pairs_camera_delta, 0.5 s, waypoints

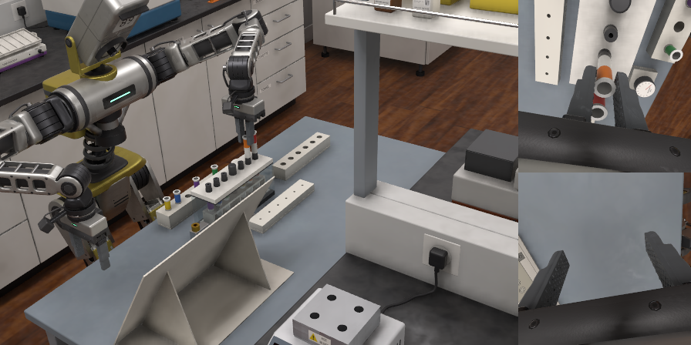R -387 197 1587, 6 86 51, -79 -27 55, 80. L -36 -92 1874, 7 86 51, -80 -26 55, 19. Base. Camera 1071, -7 -86 -51

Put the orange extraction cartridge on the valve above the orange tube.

R: position x=+0 y=+0 z=+0 rotation rx=+0.0 ry=+0.0 rz=+0.1 grip=+1 | L: position x=+0 y=+0 z=+0 rotation rx=+0.0 ry=+0.0 rz=+0.1 grip=+15 | base forward=+0 left=+0 turn_left=+0.0
